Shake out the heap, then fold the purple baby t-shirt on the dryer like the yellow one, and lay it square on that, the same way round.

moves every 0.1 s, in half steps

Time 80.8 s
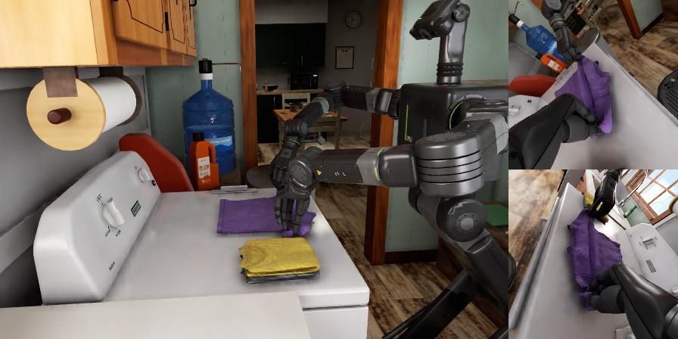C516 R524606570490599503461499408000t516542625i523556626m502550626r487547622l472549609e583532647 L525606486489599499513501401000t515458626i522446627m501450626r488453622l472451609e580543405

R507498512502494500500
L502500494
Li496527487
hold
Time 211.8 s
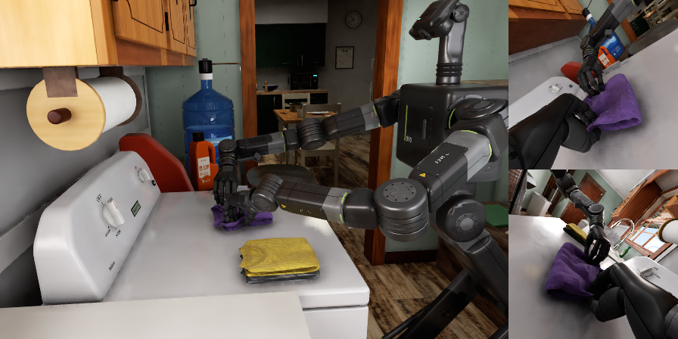C516 R479611541501592461501461408001t516541621i521556624m504557624r488555622l472557609e550563590 L489610507479592533548539421004t516461622i521443625m504442624r488445622l472443609e571571425

Rt500498501i499499500m500500501l500498500 Lt500500501i500503499r500502500
Rt500497501i500499500r500498500 Lt500501500r500502500l500502500
Rl501498500 Li500502500m500501500r500502499
Rt500497501 Li500501500r500502499
Ri500501500r500499500 Lt500500501
Rt500497501i500501501 Lt500501500
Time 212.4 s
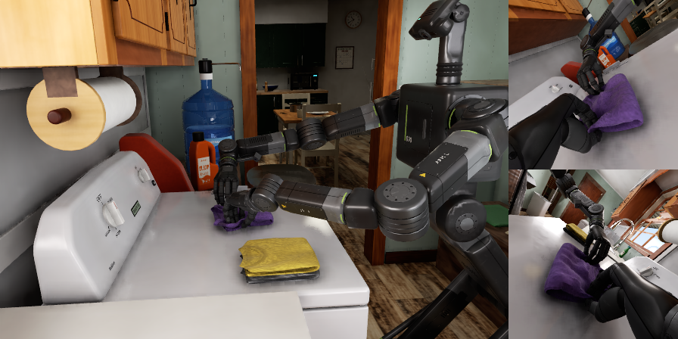C516 R479611541501592461501461408006t516536623i521557625m504557625r488553622l473554609e550563590 L489610506479592533548539421007t516465624i521443625m504443625r487447622l472446609e571571425

Lt500501500
R504498500498500502500t500503500i500498500m500499500 Lt500496499i500503500m500502500r500501500l500501500
Rt501515495i499491497m500496498r500499500 L502500500502500500500t501484495i500508497m500505499
R504498500496500500500t503527488i499485494m500492497l500499500 Lt503473488i499515494m500508497
R504498500496500500500t504529485i499483492m501491496r500498500 L502500502504500502500t504468484i499518492m500510495r500502500
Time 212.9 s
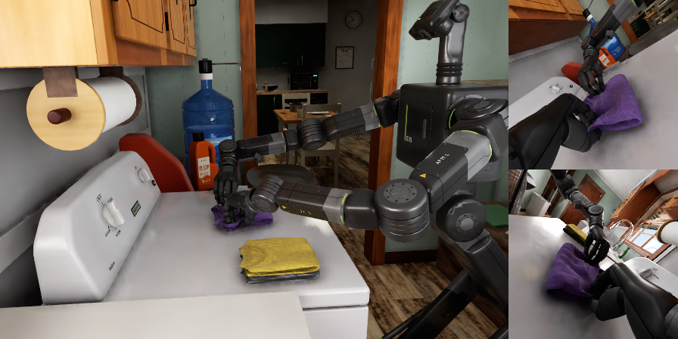C516 R479610541501592460501460408000t516541622i521555625m504555624r488552622l473554609e550563590 L489610507479592534548540422003t516462623i521444625m504444625r487448622l472447609e571571426

R504500498494500500500 L502502500506500504500l500501500
R504502498492500500500t504528485m501492496l500499500 L502504500506500504500r500502500
R504500498492500500500t503528485i498482492m500491496r500498500l500498500 L504502500506500504500t502468484m501510496r500502500l500502500
R502500500494500500500i498481492 L504502502506500504500i491516493
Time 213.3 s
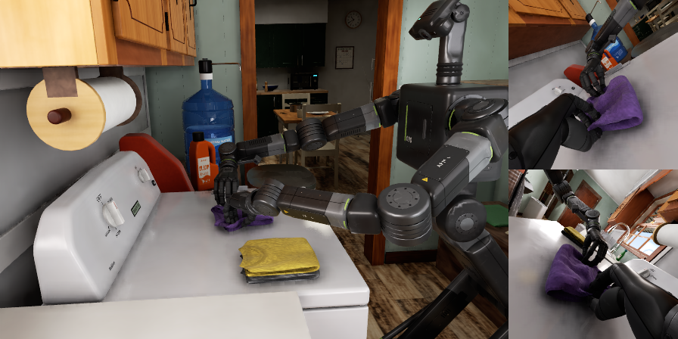C516 R479611540501589455501455411000t516541622i522555625m505554624r488551622l473552609e549563588 L488610507476589538546545424001t518462623i529447625m503445625r487449622l472448609e573574425

R504500500494500500500t503529485 L502504502506500502500m501511495r500502499
Rm500491496 L502502502506500502500t503468484i494519492m501511495r500502499l501501500
R504500500496500500500i502480491l500499500 L502502500i499522491
R504498500m501491496r500499500 Lr501502500l500501500
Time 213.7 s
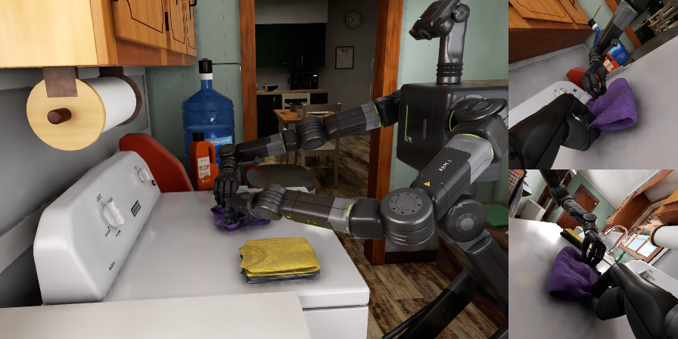C516 R479611540501588452501452412000t514542622i517555625m503553624r487549622l473551609e548561584 L488611507475587541545549425001t514461623i518444626m503446625r487450622l473449609e574576426

Rt505530484 Lt505467483m501511495l500501500
Ri502479491 Li497522490l500501500
Lr500502500l500501500
Rm500490496 Lm502512495
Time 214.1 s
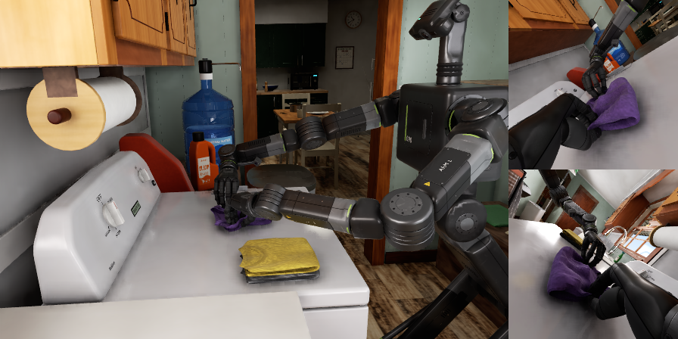C516 R479611540501587451501451413000t516542623i521555626m504553624r487549622l472550609e548560583 L488610507475587541545549425001t516461624i523445626m502446625r488451622l472450609e574576426

Rt504530484r500499499l500499500
Rm501490496 Li496522490
Rt504531484r500499500 Lt504466482
Ri498479490r500499500l500499500 Lr500501499
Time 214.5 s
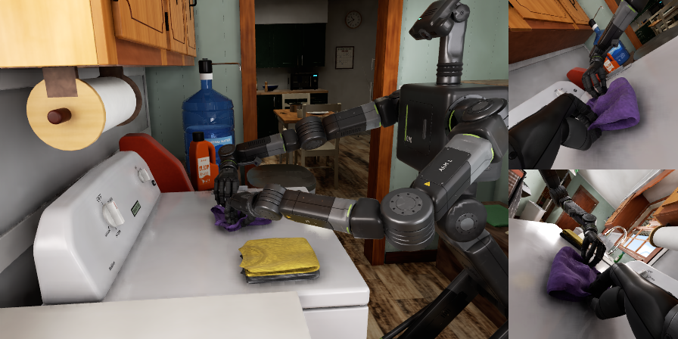C516 R479611540501587451501451413000t516541623i521555626m504552625r487548622l472550609e548560583 L488610507475587542545549425001t516462624i523445626m502447625r487452622l472451609e574576426

R502498500m501490495e505508514 L502502500t504465482
R504492498502500500500t503531483i498478490e512522535 L504496500i497523490
R508486498502502500500e515528551 L506490500498502498500
R510476499504502500500e517520551 L508482500496502498500
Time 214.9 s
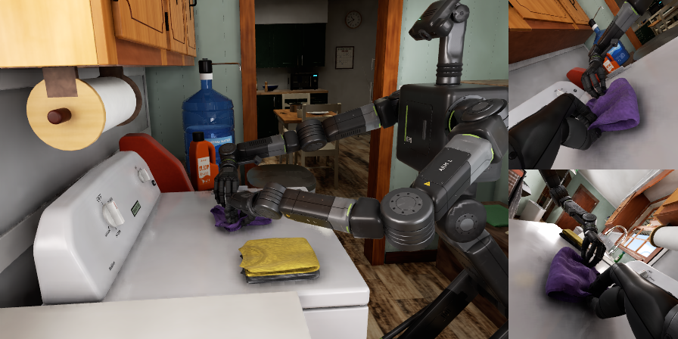C516 R479610540501588452501452412000t516542623i521555626m505552625r487547622l472549609e550564590 L489610507475588541545548425000t515462624i520445627m502447625r487452622l472451609e574575425

R514476497504502500500 L508476500494502498500i499524489m502512494
R514472495504502500500t504532483 L508472500
R514472497504502500500 L508472500496502498500t505464482m503511495e490474493
R510478497 L508478500i499524489
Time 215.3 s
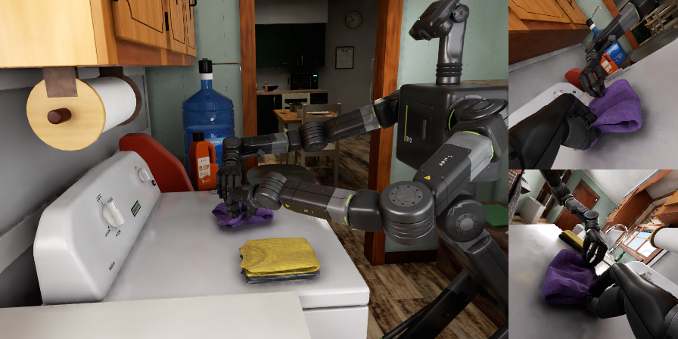C516 R482605539500590456500456410000t516542623i520555626m505552625r487547622l472549609e553566599 L490605507477589539545545423000t515462624i520445627m502448625r487453622l472451609e573571423

R508486496500502500500 L504482500498502500500t505464481
Lm501512494
L502496500500500500500
hold
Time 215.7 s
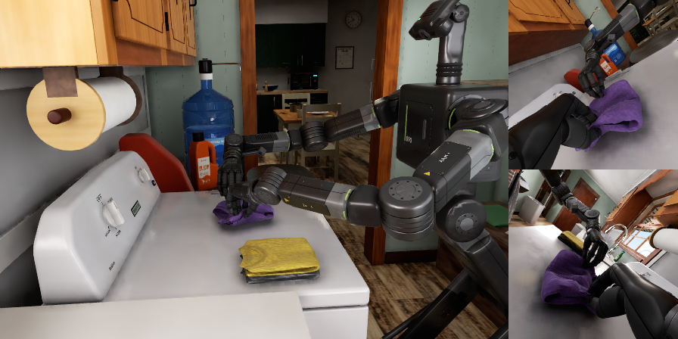C516 R482603539500590456499456410000t516542623i520555626m505552625r487547622l472549609e554567601 L491603507478590538545544422000t516461624i521445627m503448626r487453622l472451609e572569423

hold
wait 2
R504492498 L504492498
R508486496502502500500 L506486496500502500500
R512478497 L508478494
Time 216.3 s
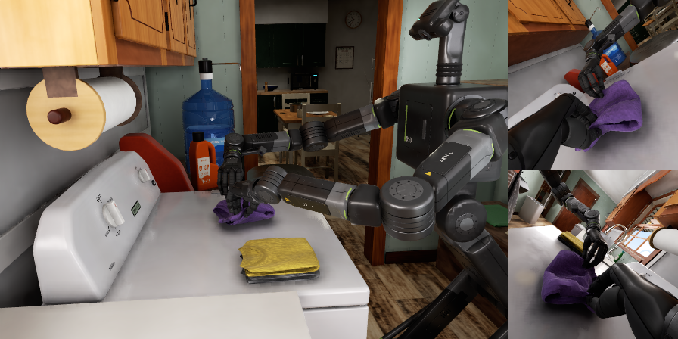C516 R483602538500590456499456410000t516542623i520555626m505552625r487547622l472549609e554567602 L491602507478590538544544422000t516461624i521445627m503448626r487453622l472451609e572569422

R514474495500504500500 L510474493500504500500
R516470493 L513470491500504500500
R518468493500504500500 L513468491500504500500
R517468491500504500500 L512468493500504500500
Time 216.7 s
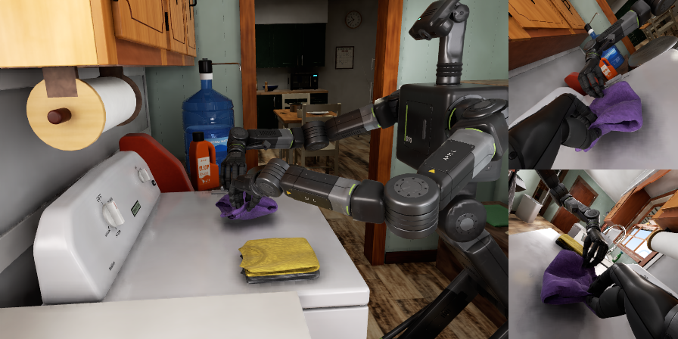C516 R486596537498590456496456410000t516542623i520555626m505552625r487547622l472549609e556567607 L493597505479590539542544421000t516461624i521445627m503448626r487453622l472451609e573567420

R514472493 L510472493
R512478495500502500500 L510478495500502500500
R510482497 L508484494500502500500
hold
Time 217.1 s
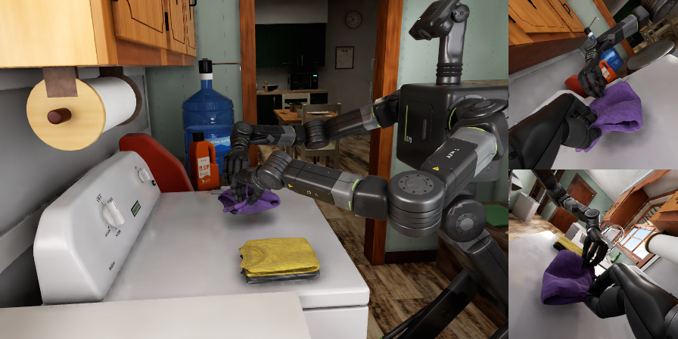C516 R488592536498590457495457410000t516542623i520555626m505552625r487547622l472549609e557567610 L495592504480590539541544420000t516461624i521445627m503448626r487453622l472451609e574565418

L502494500
hold
hold
hold
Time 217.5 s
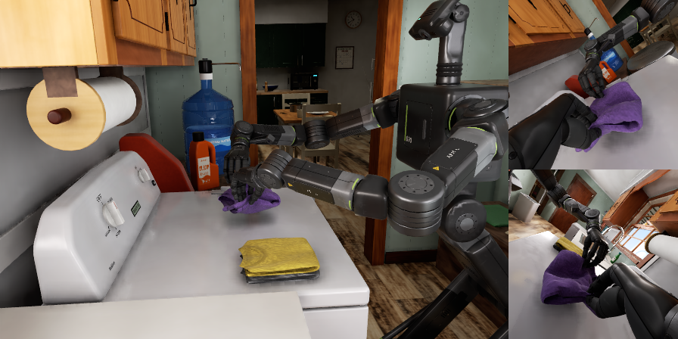C516 R488592536498590457495457410000t516542623i520555626m505552625r487547622l472549609e557567610 L495592504480590539541544420000t516461624i521445627m503448626r487453622l472451609e574565418

hold
hold
hold
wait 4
R506494492500502500500 L505496490500502500500
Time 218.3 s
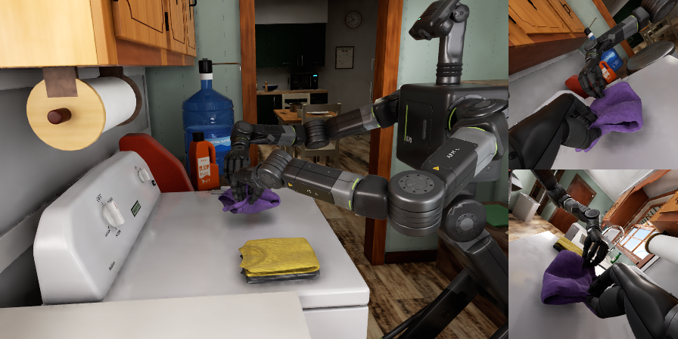C516 R488592536498590457494456410000t516542623i520555626m505552625r487547622l472549609e557567610 L495592504480590539540544420000t516461624i521445627m503448626r487453622l472451609e574565418

R509490483e500496502 L507492480
R514488471500502500500e500496502 L512488471500502500500
R516486463500504502500e498498498 L516486465
R521486457e498500496 L517486457500504500500
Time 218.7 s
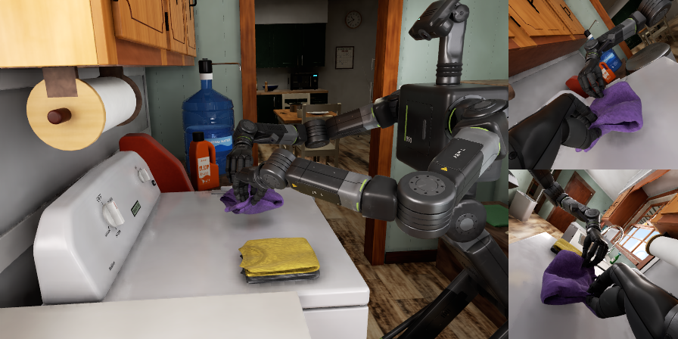C516 R491590529496590457493457410000t516542623i520555626m505552625r487547622l472549609e557566611 L497589497480590539539544419000t516461624i521445627m503448626r487453622l472451609e577564414

R523484451498504500500 L517484451
R521486449 L517488449500504500500
R521488449500504500500 L517488449500504500500e522490475
R519492449 L515492449500504500500
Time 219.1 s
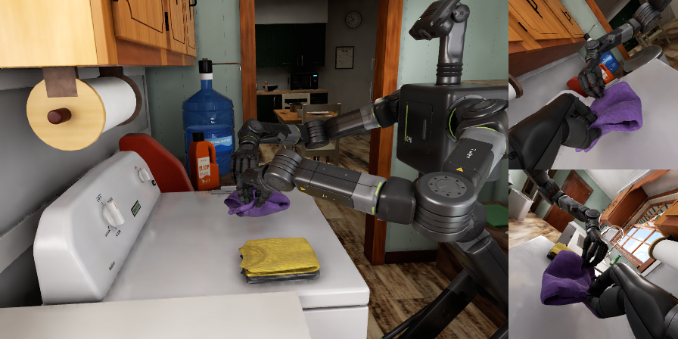C516 R495587518495590457490456410000t516542623i520555626m505552625r487547622l472549609e556566609 L500587486482590540537544418000t516461624i521445627m503448626r487453622l472451609e582563409

R519494451500504500500 L515494449500504500500
R519496451 L515498451
R521498451500504500500 L515498451498504500500
R521498449 L515498449
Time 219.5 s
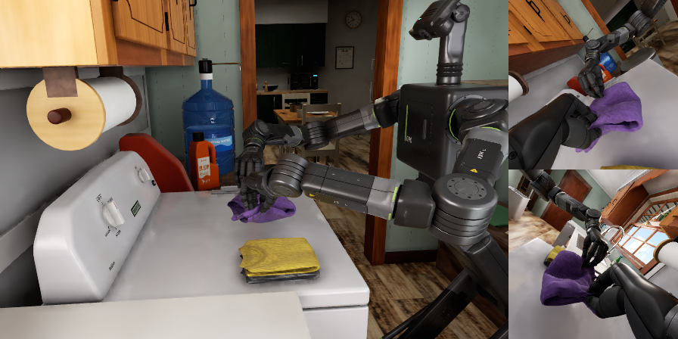C516 R499587507495590457488457411000t516542623i520555626m505552625r487547622l472549609e555567605 L503587475483590540534544417000t516461624i521445627m503448626r487453622l472451609e587563404

R519498449498504502500e491496479 L515498449500504500500
R517498449 L515498449
R517496451500504500500 L515496449500502498500
R517496451 L513498451498504498500
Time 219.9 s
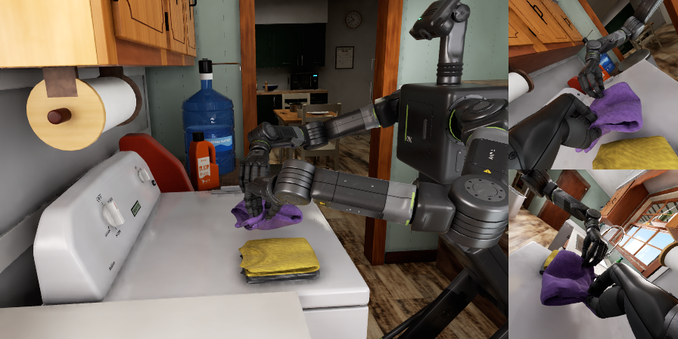C516 R502587496493590457486457411000t516542623i520555626m505552625r487547622l472549609e553566600 L506587463484590541533544417000t516461624i521445627m503448626r487453622l472451609e592562401

R517498449500504500500 L513498449
R517498449 L513498449500504500500e515490487
R517498451 L511496449
R515498451500502500500 L511498451500502500500
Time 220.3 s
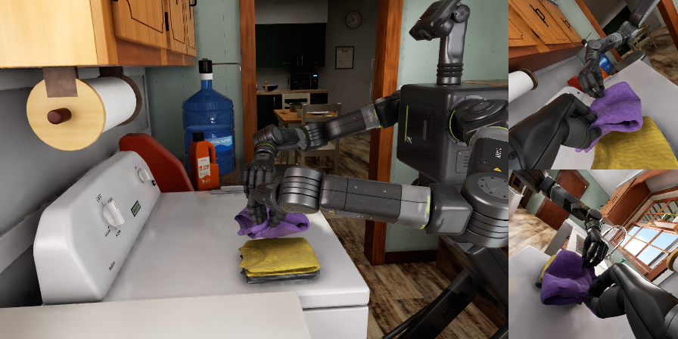C516 R505587484493590457485457411000t516542623i520555626m505552625r487547622l472549609e551566593 L508587452485590541531544416000t516461624i521445627m503448626r487453622l472451609e595561398

R513500451500504500500e492490463 L511500451500502500500
R513502449e492490461 L511502449498502500500
R513502449498502502500 L509502448498502500500
R511504455 L509504452500502500500
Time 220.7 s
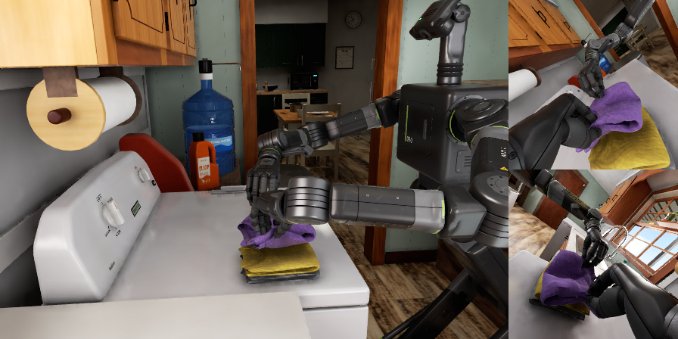C516 R507588473492590457483456412000t516542623i520555626m505552625r487547622l472549609e549564585 L510588440485590541530544415000t516461624i521445627m503448626r487453622l472451609e597560397

R508502460500502500500 L509502458500502500500
R508502468500502500500 L506502470
R507500478 L505502480500502500500
R505500490 L505500490
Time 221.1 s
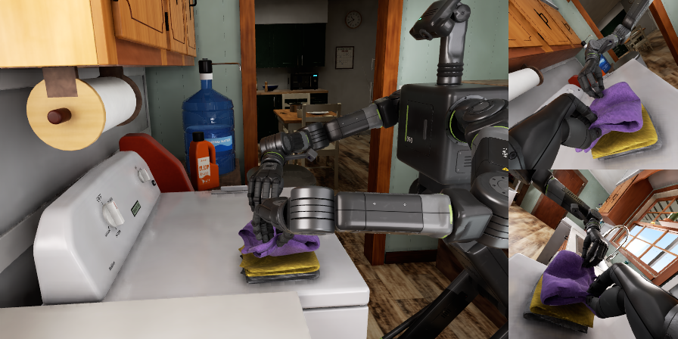C516 R508589467491590457482456412000t516542623i520555626m505552625r487547622l472549609e549564579 L511589434486590542529544415000t516461624i521445627m503448626r487453622l472451609e598560397

hold
L502496502498500500500
hold
hold
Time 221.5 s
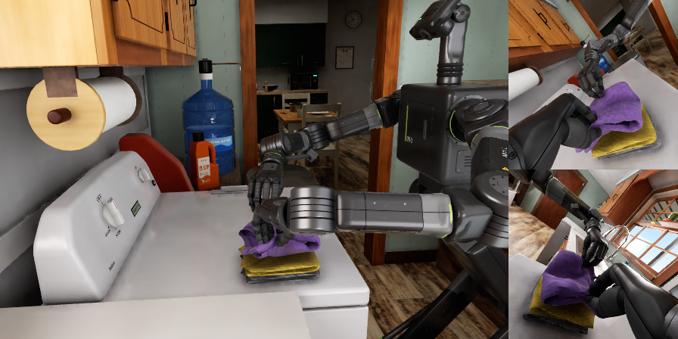C516 R508589466491590457482456412000t516542623i520555626m505552625r487547622l472549609e549564578 L511589434486590541529544415000t516461624i521445627m503448626r487453622l472451609e598560397

hold
hold
R500496504 L502496504
R500496506
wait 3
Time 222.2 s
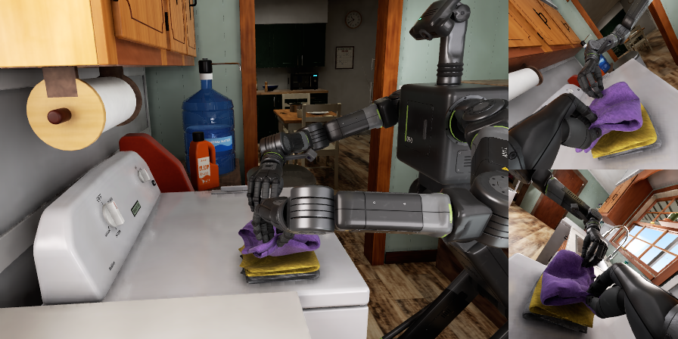C516 R508589467491590457482456412000t516542623i520555626m505552625r487547622l472549609e549564579 L511589434486590541529544415000t516461624i521445627m503448626r487453622l472451609e598560397

R504502502500502500500 L502502502
R504506500 L500506502
R504512502500502500500 L500510502500502500500
R504516502500502500500 L500514502500504500500
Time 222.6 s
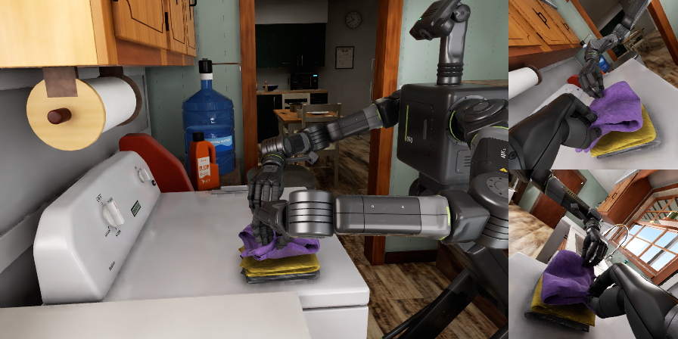C516 R508591467491590457481456412000t516542623i520555626m505552625r487547622l472549609e549565579 L511591434486590542528544415000t516461624i521445627m503448626r487453622l472451609e597560397

R504520502500504500500 L500518502
R504522502 L500522502500504500500
R504522502500502500500 L502522500
R502522502500502500500 L502522500
